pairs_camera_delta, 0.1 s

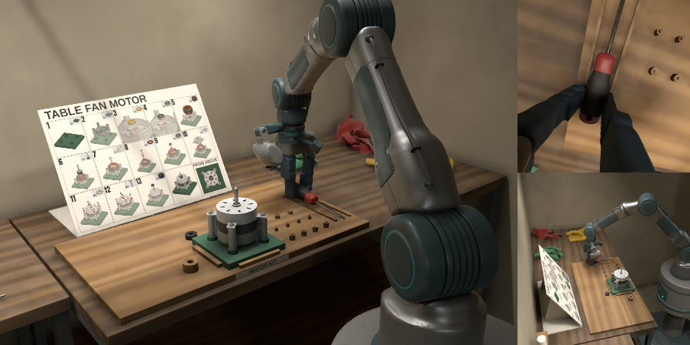R 82 48 1429, 3 94 34, -82 22 -54, 31. Base. Camera 579, -2 -94 -35

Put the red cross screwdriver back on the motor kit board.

position x=+0 y=+2 z=+1 rotation rx=+0.6 ry=-0.1 rz=+0.4 grip=+13 | base forward=+0 left=+0 turn_left=+0.0
